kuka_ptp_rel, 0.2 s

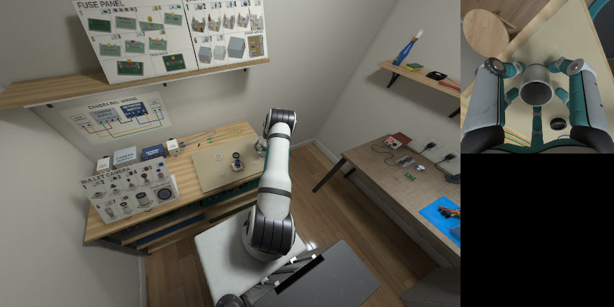R joints 39 66 69 0 44 -121, 567 -408 68, 0 0 -100, 13 99 0, 73, tips 0 -45 147, 42 -14 147, 26 36 147, -26 36 147, -42 -14 147. Torso joints 861. Base. Camera 11 150 952, 56 -28 -78, -45 -89 0

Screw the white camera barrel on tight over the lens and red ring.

GRIP(66.7)
SET_thumb({thumb_x 0.0, thumb_y 4.6, thumb_z 0.0})
SET_index({index_x -3.6, index_y 1.6, index_z 0.1})
SET_middle({middle_x -3.1, middle_y -4.1, middle_z 0.1})
SET_ring({ring_x 2.5, ring_y -3.2, ring_z 0.0})
SET_little({little_x 3.3, little_y 1.3, little_z 0.0})
